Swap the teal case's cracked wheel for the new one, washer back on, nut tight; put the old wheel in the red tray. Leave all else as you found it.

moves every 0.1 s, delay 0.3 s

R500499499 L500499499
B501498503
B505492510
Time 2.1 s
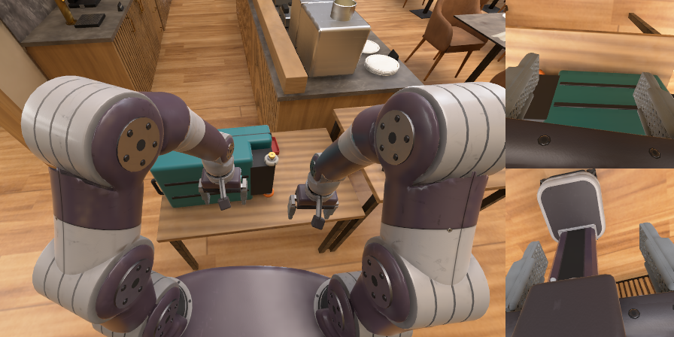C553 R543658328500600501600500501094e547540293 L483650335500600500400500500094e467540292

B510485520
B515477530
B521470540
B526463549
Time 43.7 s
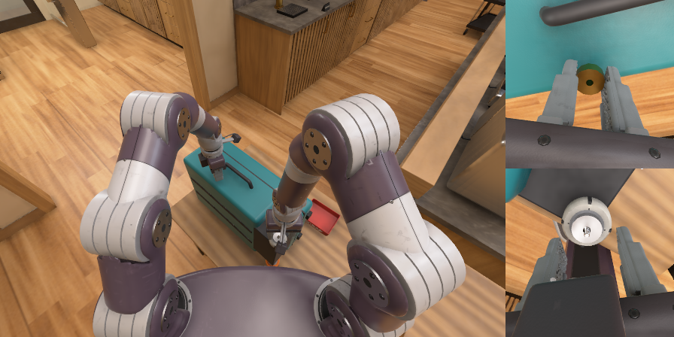C553 R524676319500600500600500500052e531552302 L471671372500600500541500409026e464564323

R499508501
R498512502
R498514501
R499513500
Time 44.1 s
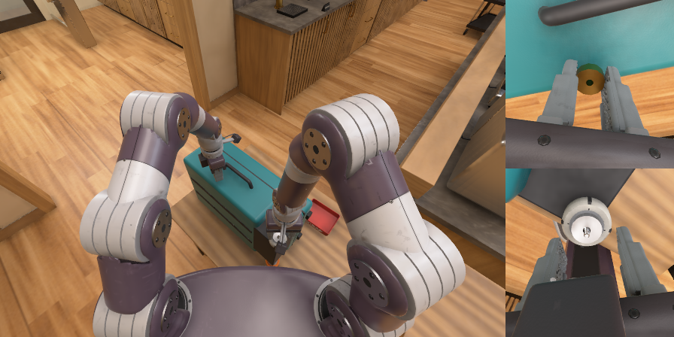C553 R524677319500600500600500500052e531552303 L471671372500600500540500409026e464564323

R500510499
R501505499500500501497
hold
R500499499
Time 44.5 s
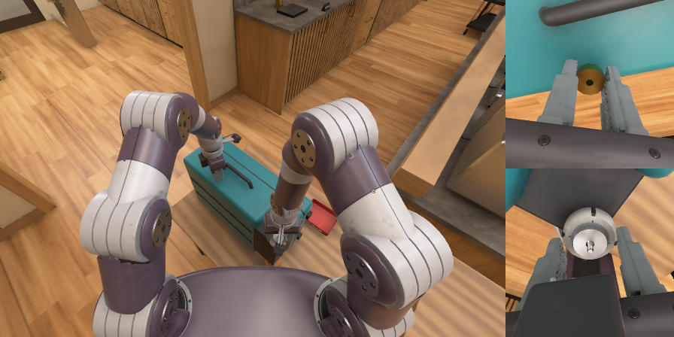C553 R523683320500600500600500500049e529557307 L471671372500600500541500409026e464564323

R500499499500500500460
R500499499500500500460
R500499499500500500490
R500499499501500500490
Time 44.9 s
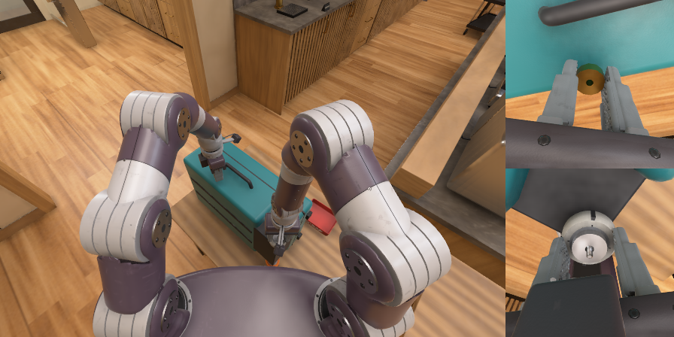C553 R523684320500600499600500500046e529559308 L471671372500600500540500409026e464564323

R500499499501500500490
hold
hold
hold
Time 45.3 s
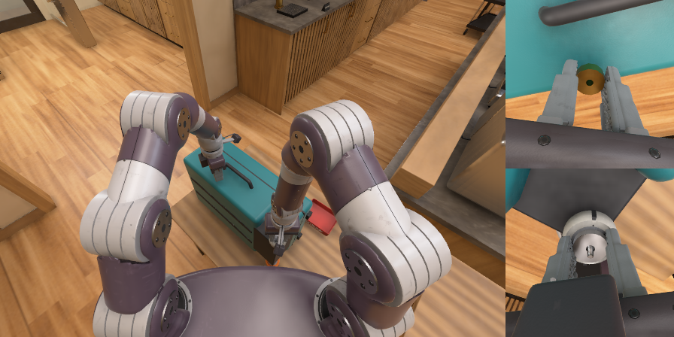C553 R523684320500600500600500500032e529558308 L471671372500600500540500409026e464564323

hold
R500492499
R500484499
R500476500
R498472502
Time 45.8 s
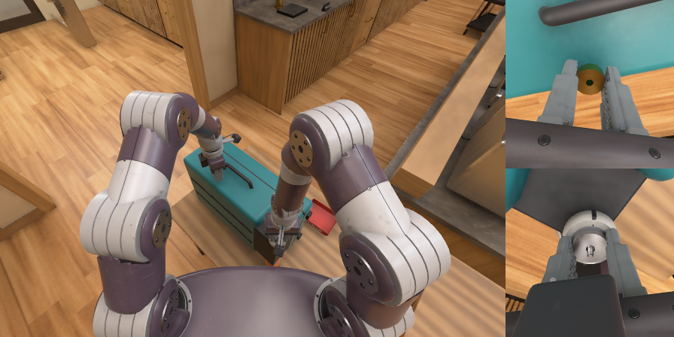C553 R523684320500600500600500500032e529558308 L471671372500600500540500409026e464564323

R490478514
R481487526
R474495537
R471498541
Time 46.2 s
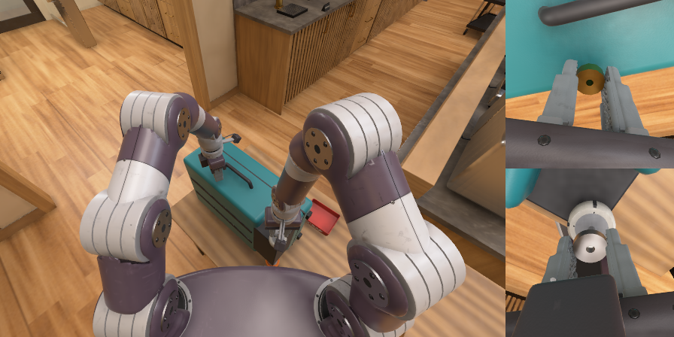C553 R522674321499600500600501500032e532551302 L471671372500600500540500409026e464564323

R473500539
R476500533
R483504523
R490509514
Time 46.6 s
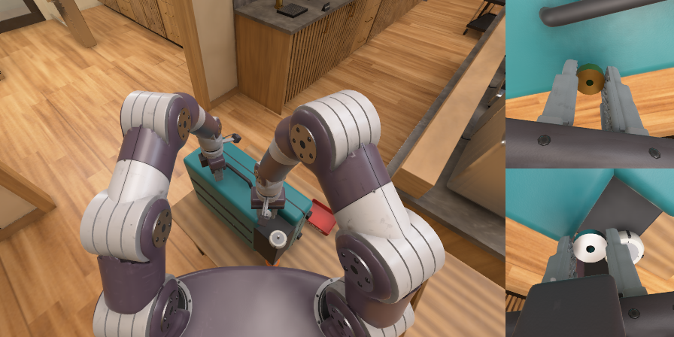C553 R512672337500600499600500500032e528553306 L471671372500600500541500409026e464565323

R495512507
R498512502
R500507499
hold
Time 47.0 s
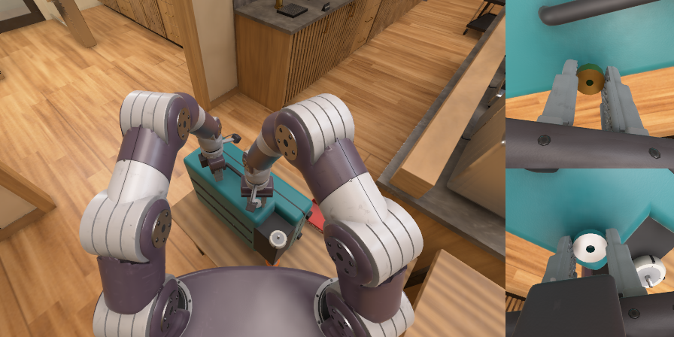C553 R505675346500600500600500500032e524559312 L471671372500600500540500409026e464564323

R501500498
hold
R501500498500500500514
hold
